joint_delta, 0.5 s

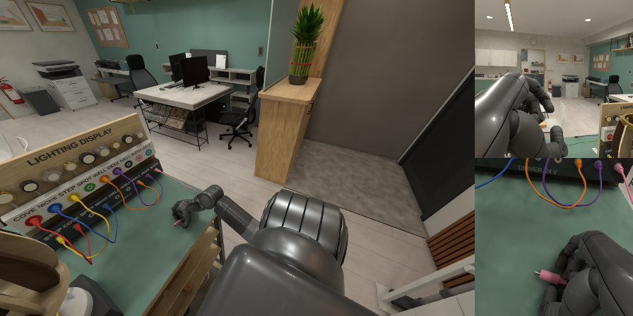R joints -5 16 12 111 38 -66 18, 419 -266 -3, 12 48 -87, 97 -23 1, 15, tips 18 26 106, 17 68 108, 6 44 74, -10 40 66, -21 39 59. L joints 25 46 62 118 100 -97 28, 288 417 473, 51 -71 -48, -78 -13 -62, 10, tips 17 -29 107, 18 -64 108, 6 -43 74, -10 -40 66, -21 -39 60. Torso joints 373. Base. Head -61 38. Camera 32 -74 618, 38 -69 -61, -87 -49 0

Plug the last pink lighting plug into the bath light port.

R500499499498499502499492t500505500i501492500m500500500r500500500l500500500 L500500500500500500500501t500500500i500500500m500499500r500500500l500500500
